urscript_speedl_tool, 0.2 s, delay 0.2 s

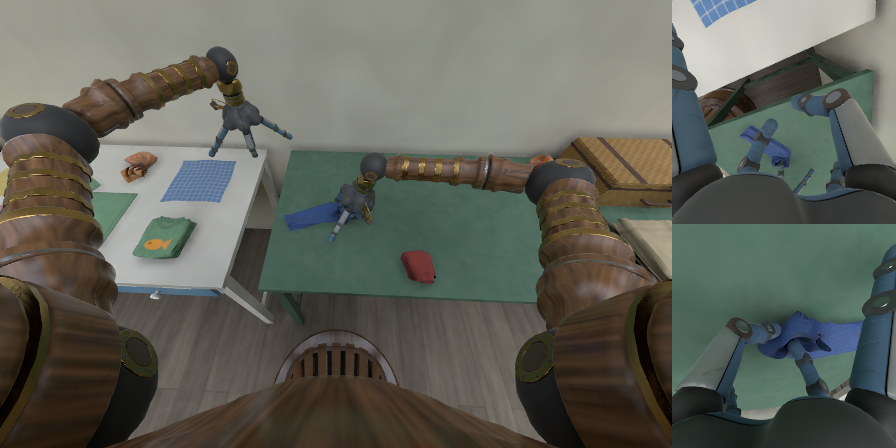R 50 724 534, -21 97 12, -84 -24 49, 21, tips 0 -20 179, 142 0 162, 1 21 178, -146 0 157. L -318 558 720, 0 100 0, -34 0 94, 36, tips 0 28 179, 146 0 157, 0 -28 179, -146 0 157. Base. Head 0 56. Camera 1547, 0 83 55, 100 0 0

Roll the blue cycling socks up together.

speedl(in_tool([-0.001, 0.009, 0.007, -0.22, -0.02, 0.00]), a=5) # right
rq_move(234) # right
set_thumb([0.000, 0.014, 0.000]) # right
set_index([0.000, 0.000, 0.000]) # right
set_middle([0.000, 0.000, 0.000]) # right
set_ring([0.000, 0.000, 0.000]) # right
speedl(in_tool([0.000, 0.000, 0.000, 0.00, 0.00, 0.00]), a=5) # left
rq_move(208) # left
set_thumb([0.000, 0.000, 0.000]) # left
set_index([0.000, 0.000, 0.000]) # left
set_middle([0.000, 0.000, 0.000]) # left
set_ring([0.000, 0.000, 0.000]) # left
set_base([0.000, 0.000, 0.00])
set_head([0.00, 0.00])
